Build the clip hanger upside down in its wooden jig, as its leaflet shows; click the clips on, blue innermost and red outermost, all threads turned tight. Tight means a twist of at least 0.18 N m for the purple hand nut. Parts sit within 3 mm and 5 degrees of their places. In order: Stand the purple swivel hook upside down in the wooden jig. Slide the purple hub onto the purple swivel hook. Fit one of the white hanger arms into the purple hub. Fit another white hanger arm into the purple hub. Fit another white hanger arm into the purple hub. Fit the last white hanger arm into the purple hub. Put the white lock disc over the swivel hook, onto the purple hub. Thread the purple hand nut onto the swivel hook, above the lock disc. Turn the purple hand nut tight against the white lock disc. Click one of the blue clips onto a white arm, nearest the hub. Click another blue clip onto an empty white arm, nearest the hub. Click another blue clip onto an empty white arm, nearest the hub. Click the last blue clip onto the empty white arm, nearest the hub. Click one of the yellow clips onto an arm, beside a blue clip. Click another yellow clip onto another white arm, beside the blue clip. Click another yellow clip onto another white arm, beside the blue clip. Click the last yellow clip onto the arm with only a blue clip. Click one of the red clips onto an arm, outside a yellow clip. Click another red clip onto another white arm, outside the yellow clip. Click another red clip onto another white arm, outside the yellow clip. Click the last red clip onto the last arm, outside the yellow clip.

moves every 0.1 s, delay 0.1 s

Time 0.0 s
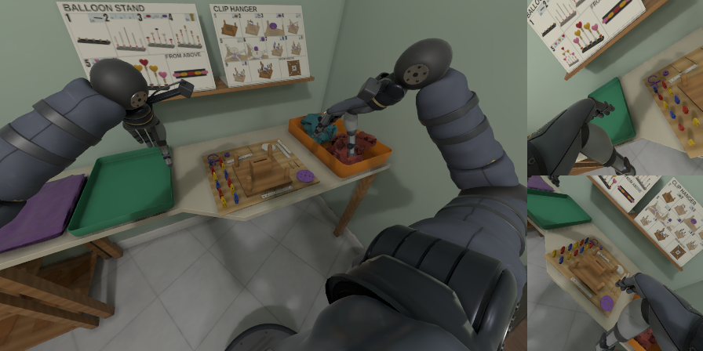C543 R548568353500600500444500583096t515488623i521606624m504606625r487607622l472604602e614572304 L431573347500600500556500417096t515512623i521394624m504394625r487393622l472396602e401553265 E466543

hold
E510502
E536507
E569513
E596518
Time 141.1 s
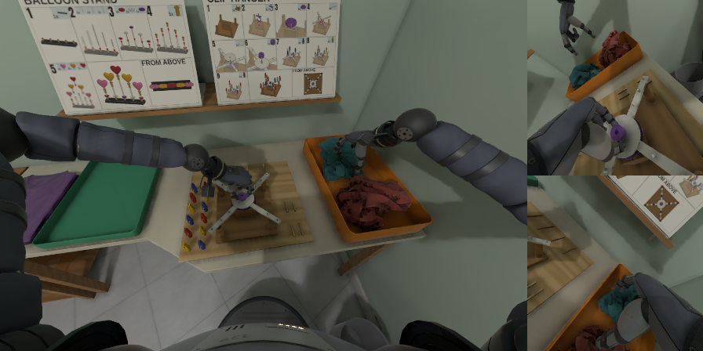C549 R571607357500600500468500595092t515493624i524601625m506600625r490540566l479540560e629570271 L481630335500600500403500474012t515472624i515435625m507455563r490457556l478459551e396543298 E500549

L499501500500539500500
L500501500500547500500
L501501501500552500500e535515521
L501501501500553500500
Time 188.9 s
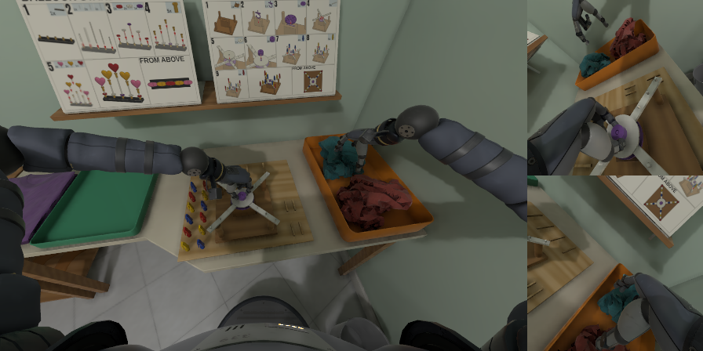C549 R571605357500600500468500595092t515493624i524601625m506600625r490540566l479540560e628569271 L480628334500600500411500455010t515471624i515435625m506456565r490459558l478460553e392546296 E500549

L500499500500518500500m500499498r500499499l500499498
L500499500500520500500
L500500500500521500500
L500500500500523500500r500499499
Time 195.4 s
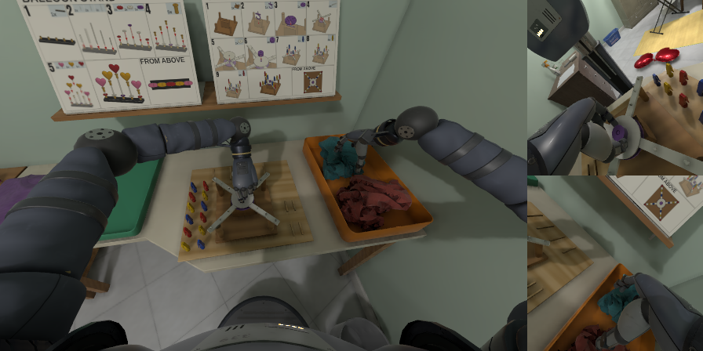C549 R571606357500600500468500595092t515493624i524601625m506600625r490540566l479540560e629569271 L481629334501600500486500599015t519474624i515432626m506455563r490457556l478459551e423561312 E500549

Lt497504500i500497500m500500506r500501504l500501503
Lm500500506r500502507l501502505
Lt498500500m500500506r500501504l501500503
Lm500500502r500499503l500500503
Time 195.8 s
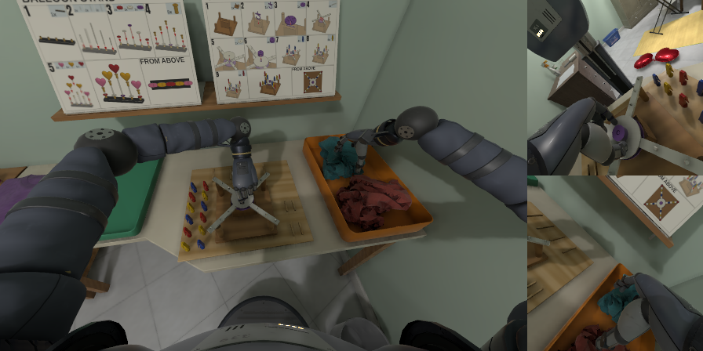C549 R571606357500600500468500595092t515493624i524601625m506600625r490540566l479540560e628569271 L481628334500600500486500599021t516478624i515428626m506456569r490459560l478460554e423561312 E500549

Lm500500502r500500502l500500503
Lm500500502l500500502
hold
Lm500500502r500501501l501500501
hold
Lr500501502
L500500500l500501501
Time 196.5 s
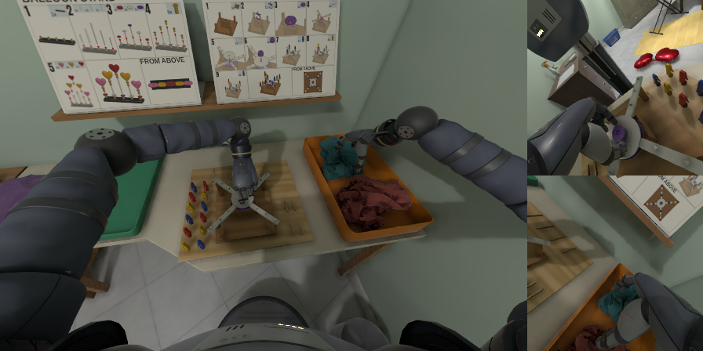C549 R571606357500600500468500595092t515493624i524601625m506600625r490540566l479540560e628569271 L481628334500600500486500599021t516478624i515428626m507456574r490460565l479460559e423561312 E500549

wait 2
L500501500500477500500e482501495
L500501501500454500500
L498501501500445500500e454498483
L498500500500444500500
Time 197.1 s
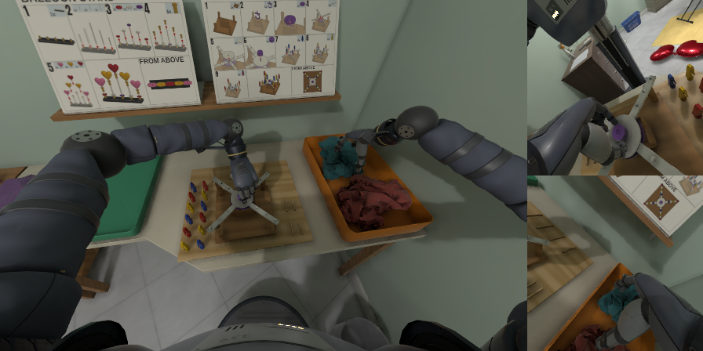C549 R571606357499600500468500595092t515493624i524601625m506600625r490540566l479540560e628569271 L481629335500600501455499589021t515478624i515428626m507456574r490460566l479461560e415561309 E500549

L499500500500443499500e455492477
L500500499500447499500
L501500499500467499500
hold
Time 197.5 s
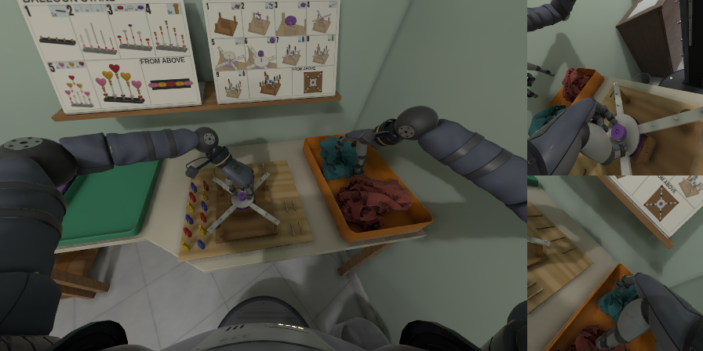C549 R571606357499600500467500595092t515493624i524601625m506600625r490540566l479540560e629569272 L480629335499600500404499527021t515478624i515428626m507456574r490460566l479461560e398558301 E500549

L500500501501498499500
hold
L500500500500500500500
L500500499
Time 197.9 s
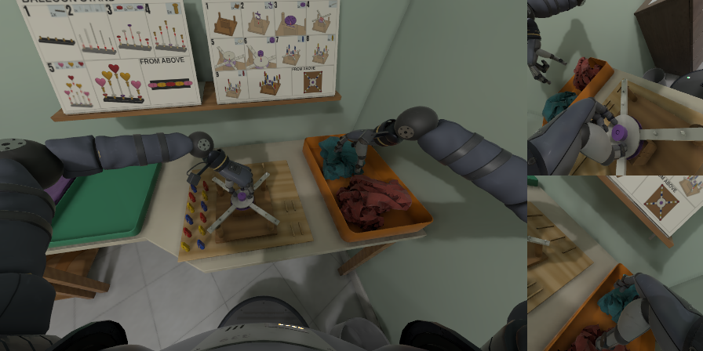C549 R571606357500600500468500595092t515493624i524601625m506600625r490540566l479540560e628569271 L481629335500600500401500517021t515478624i515428626m507456574r490460566l479461560e395558299 E500549

Lt500497500i500505499
Lt500496500i500506499
Li500505500
Lt500496500i500503500
